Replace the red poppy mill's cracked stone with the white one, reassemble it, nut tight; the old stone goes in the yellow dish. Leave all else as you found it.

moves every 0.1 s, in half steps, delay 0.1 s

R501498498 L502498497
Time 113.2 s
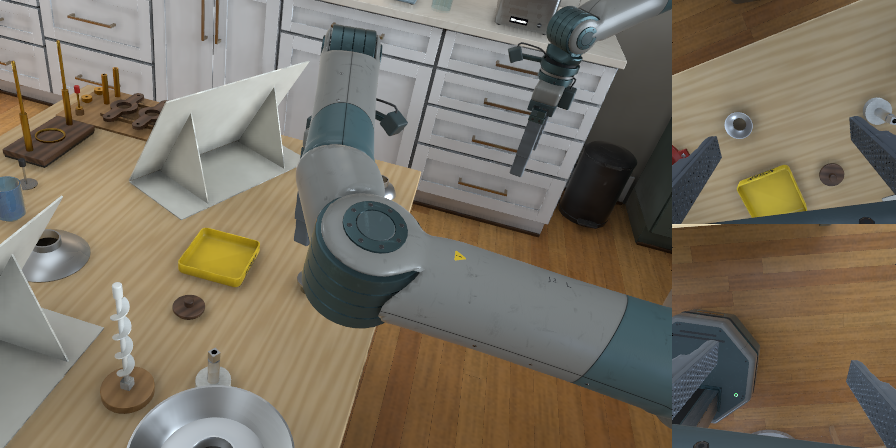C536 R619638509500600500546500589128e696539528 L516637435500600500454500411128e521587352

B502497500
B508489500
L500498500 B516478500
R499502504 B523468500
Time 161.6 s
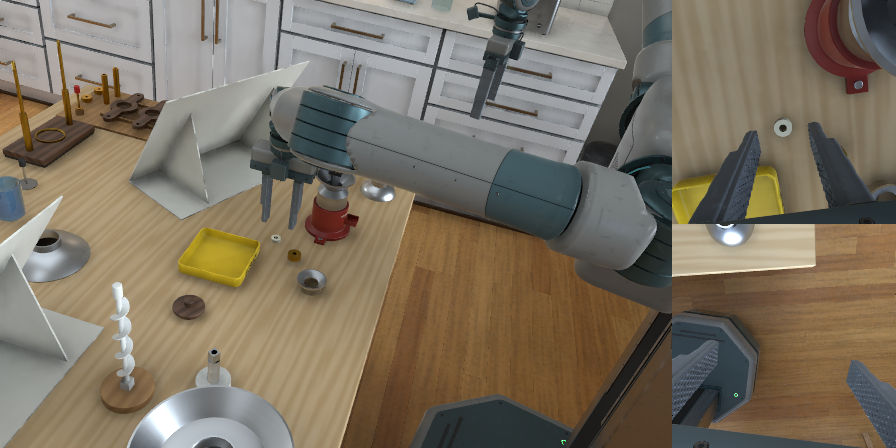C536 R610638569500600500546500589128e687539588 L498685499500600500597500474048e514589420

L541374522500500500500
L551380528
L558384535
L569394541
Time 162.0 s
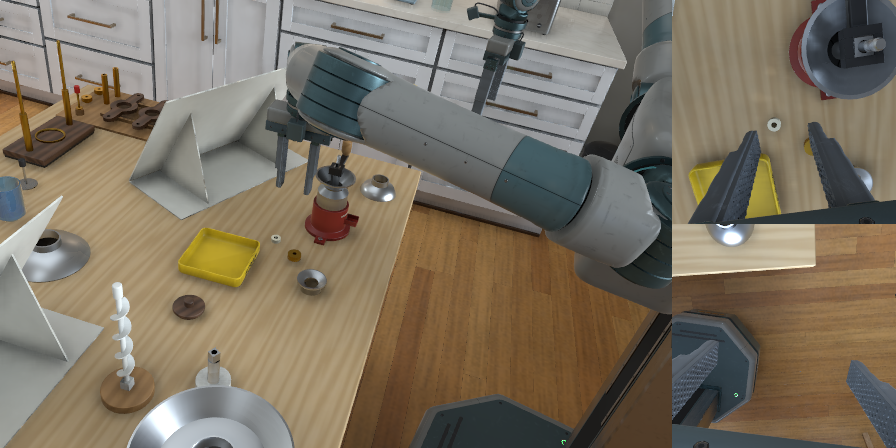C536 R610638569500600500546500589128e687539588 L505665503500600500597500474048e516577420

L577404547
L582422548
L578446545
L566478539
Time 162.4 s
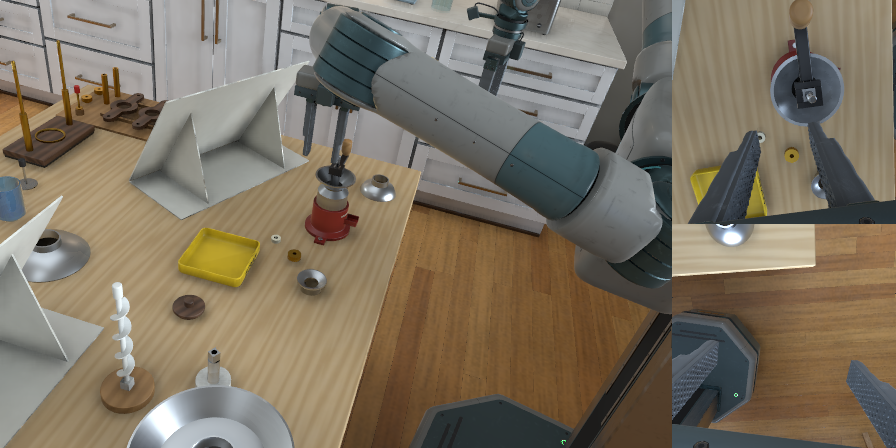C536 R610638569500600500546500589128e687539588 L515651510500600500596500474048e520567426

L547510527
L528534516e505514526
L514550505
L507554500
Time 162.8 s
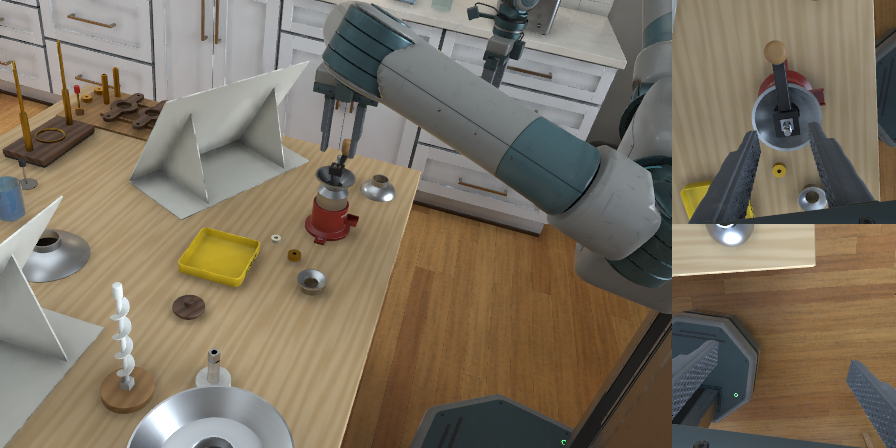C536 R610638569500600500546500589128e687539588 L525652516500600500597500474048e523566432

L504552498
L502542497
L501532498
L501522496
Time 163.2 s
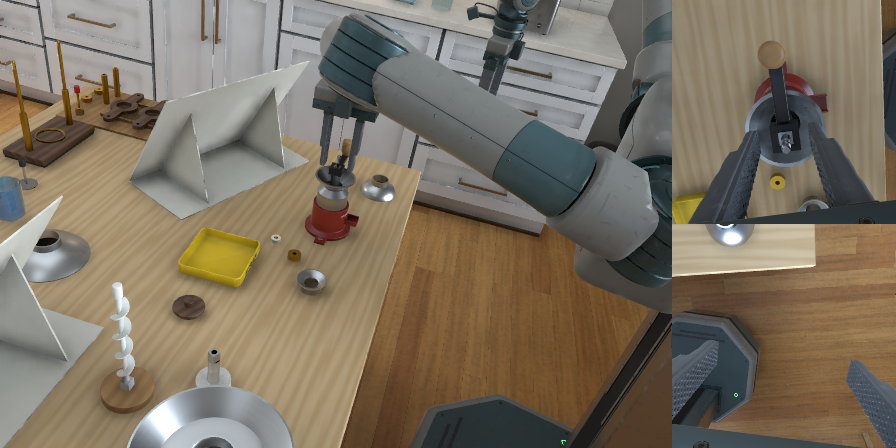C536 R610638569500600500546500589128e687539588 L525660516500600500597500474048e522570433

hold
hold
L501500498
hold
hold
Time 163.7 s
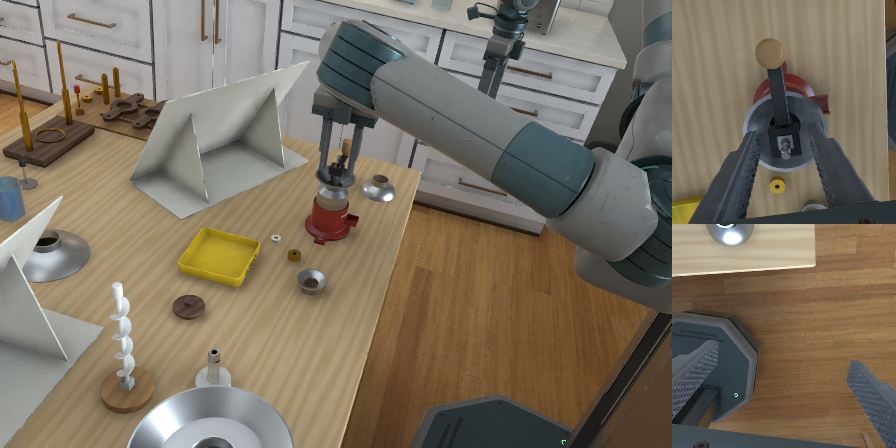C536 R610638569500600500546500589128e687539588 L525662516500600500597500474048e521572433

hold
L500498497500500500460
L501498496500500500460
L501498496500500500463
hold
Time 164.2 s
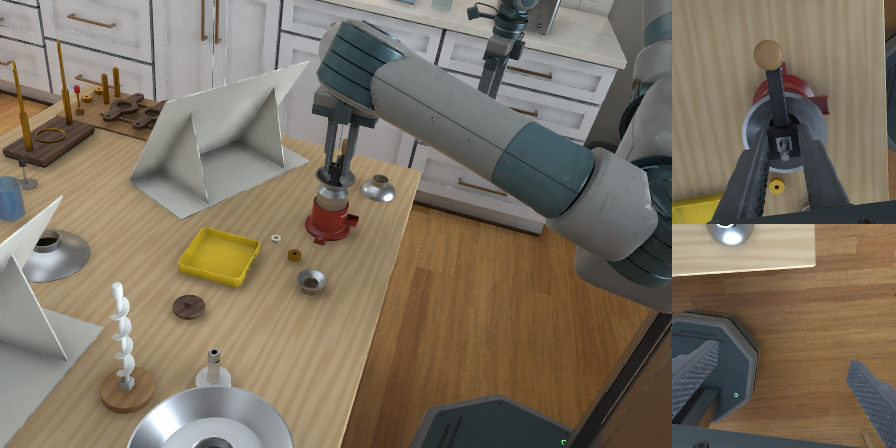C536 R610638569500600500546500589128e687539588 L525663516500600500596500474027e522572434

L500496497
L500488497
L500478497
L500462497
L500450497
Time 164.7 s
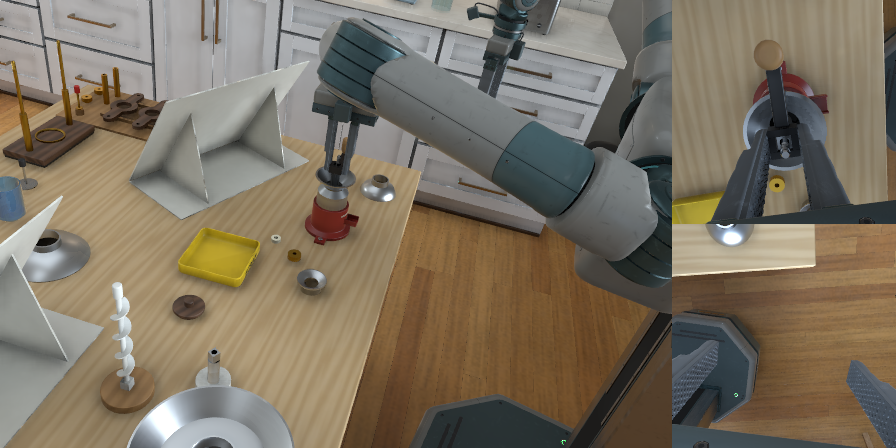C536 R610638569500600500546500589128e687539588 L525661516501600500596499474027e522571433

L500436497
L501426498
L504420505
L505428514
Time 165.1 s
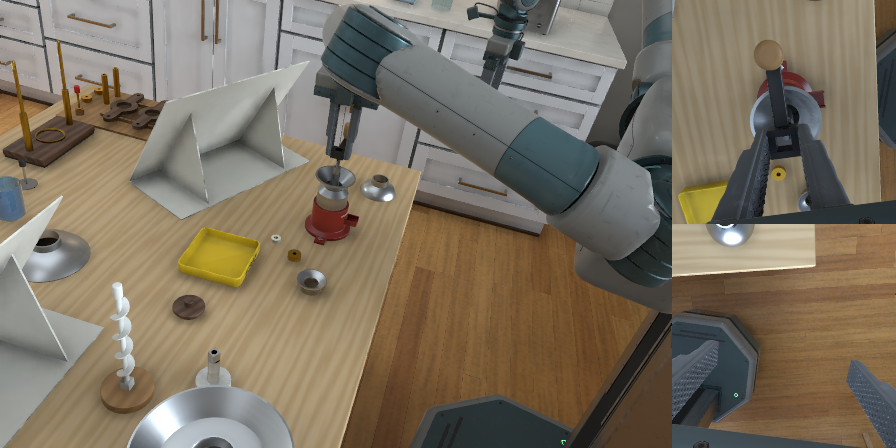C536 R610638569500600500546500589128e687539588 L525651516500600500597500474027e522567432

L505446526503500500500
L508472540
L508508560e522518561
L510540577503500500500e526536579
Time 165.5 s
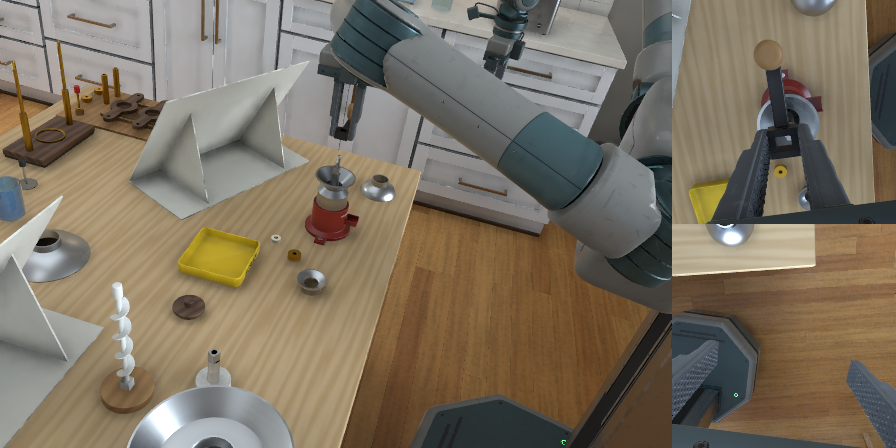C536 R610638569500600500546500589128e687539588 L526643521501600501597500474027e525563435

L512568585
L511586583504500501500
L512602575
L509610566507500500500
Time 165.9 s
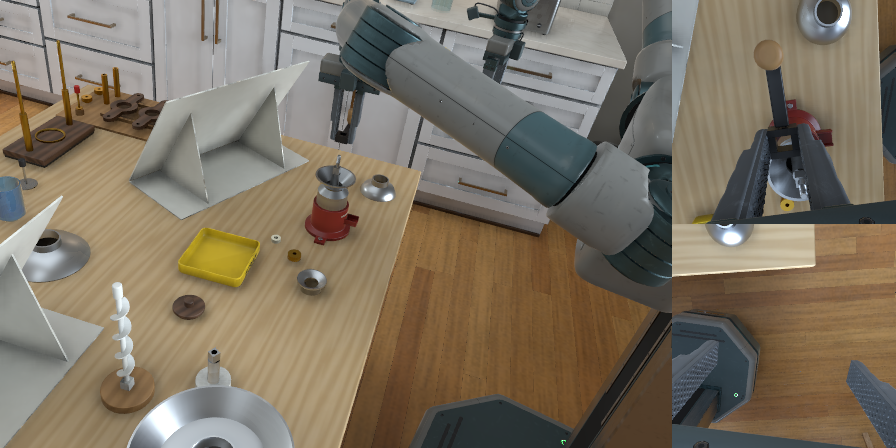C536 R610638569500600500546500589128e687538588 L527654535501600501597499474027e529570448

L509616556
L507618548
L506622539504500501500
L506624532504500501500
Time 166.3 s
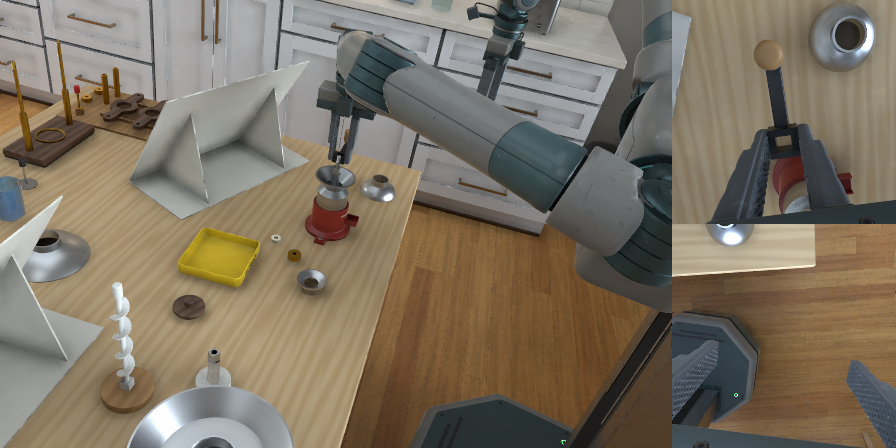C536 R610638569500600500546500589128e687538588 L529673544502600503597499474027e533584458

L505620521
L503610512504502501500
L502582504
L502552501
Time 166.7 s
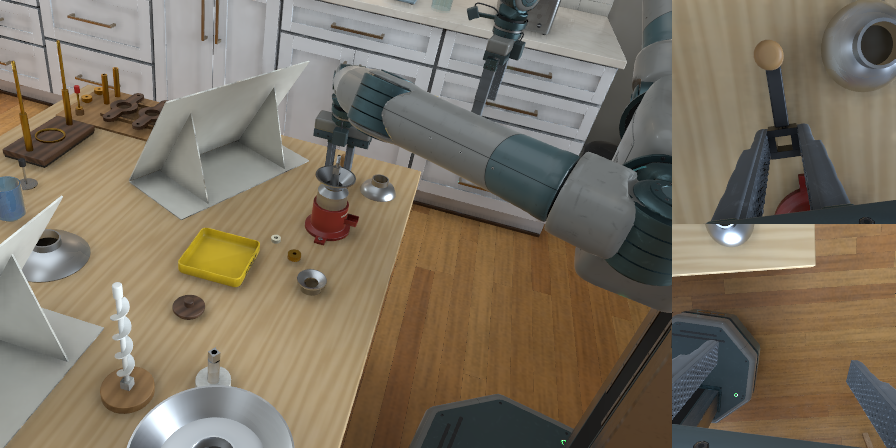C536 R610638569500600500546500589128e687538588 L529693548502600504596499474027e536598464

L500528497
L500516497
hold
L502502497
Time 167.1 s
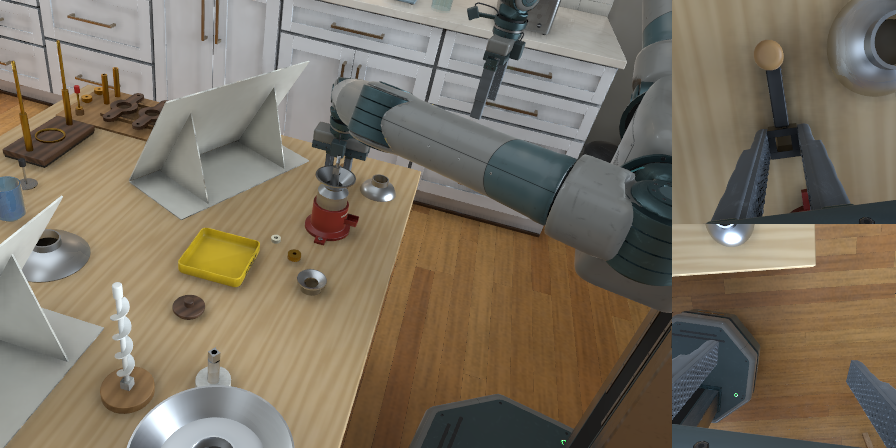C536 R610638569500600500546500589128e687538588 L529699548502600505596500473027e537603464

hold
hold
hold
L500498497503500500540
L500498497503500500540
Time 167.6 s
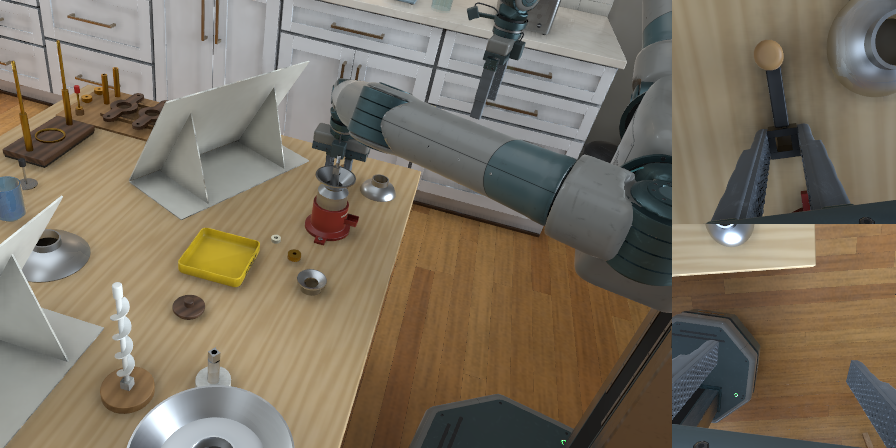C536 R610638569500600500546500589128e687538588 L529699548502600505596500473027e537604464

L500498497500498500540
L502498497500500500540
L502498497500500500538
hold
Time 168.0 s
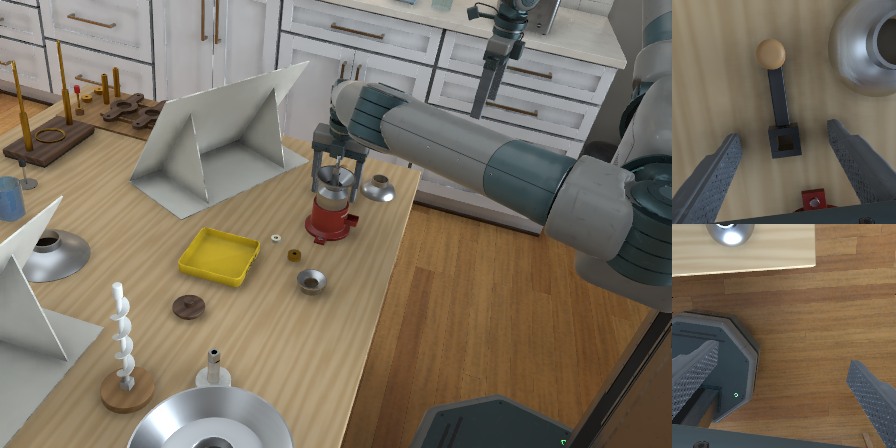C536 R610638569500600500546500589128e687538588 L529699548502600506596500474101e537604464

L500494497
L500476497
L502452497
L502422494
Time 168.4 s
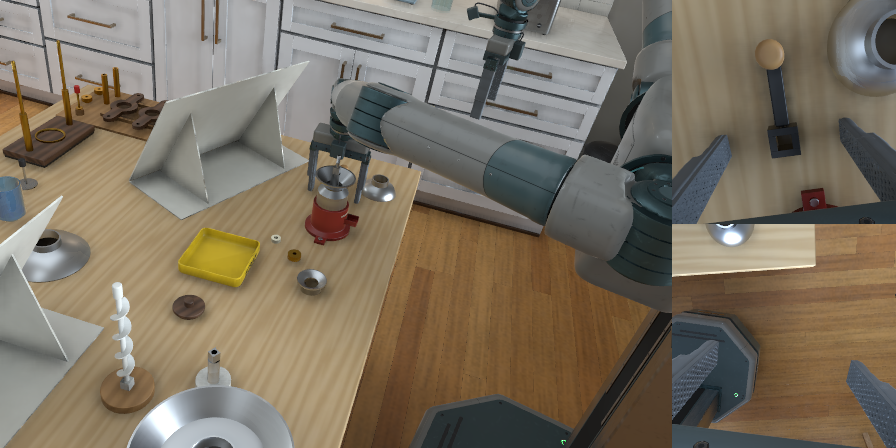C536 R610638569500600500546500589128e687538588 L529698548502600506596500473107e537603464

L501400488497500500500
L499384477e489422487
L498376466494500501500
L494378451
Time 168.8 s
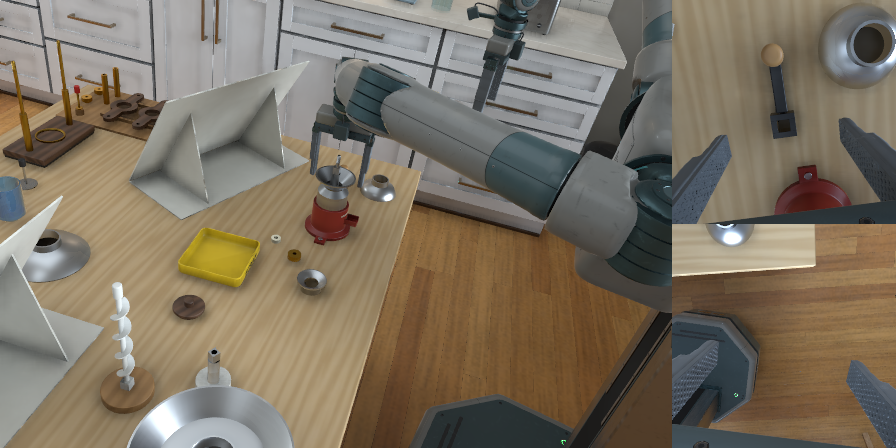C536 R610638569500600500546500589128e687538588 L529684547502600505596500473107e535593461

L493382438
L491392421496498499500
L489400410
L489412400494500501500
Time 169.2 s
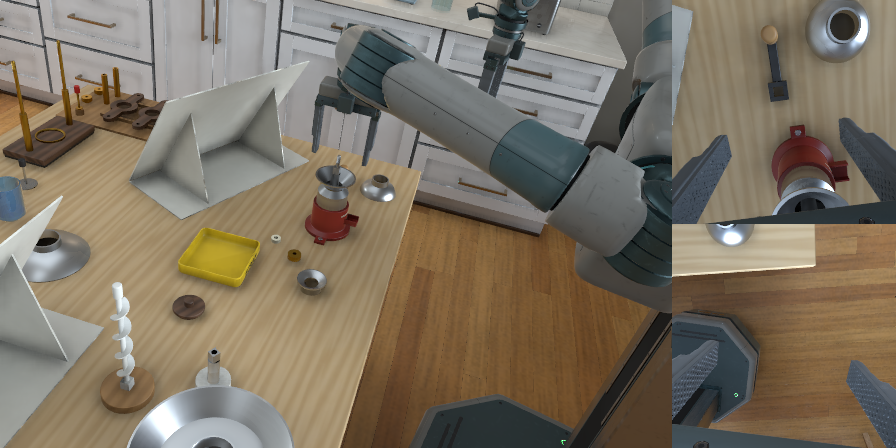C536 R610638569500600500546500589128e687538588 L528665538501600503596500473107e530578452

L489426393
L489450400496500499500
L490480416
L494524444e483504465
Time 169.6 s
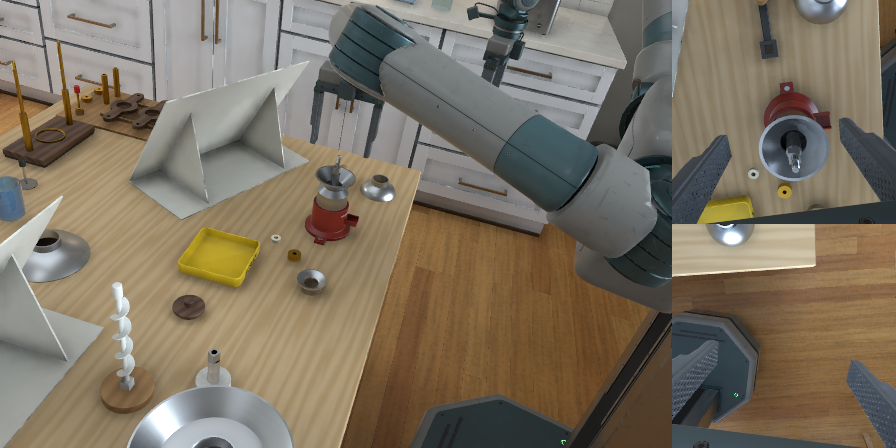C536 R610638569500600500546500589128e687539588 L526652522500600502596501474107e524568437

L497560470
L501576488497500500500
L502576497
L502560497
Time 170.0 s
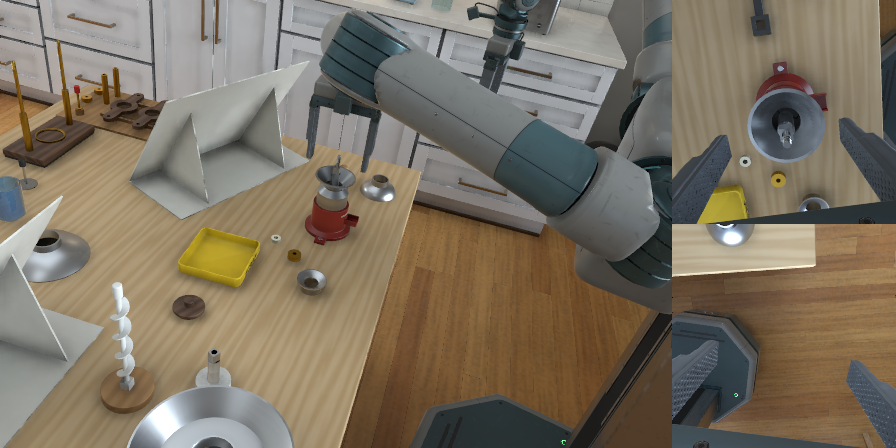C536 R610638569500600500546500589128e687539588 L525659516501600500597500474107e522570433

L501544496
L501524496
hold
hold
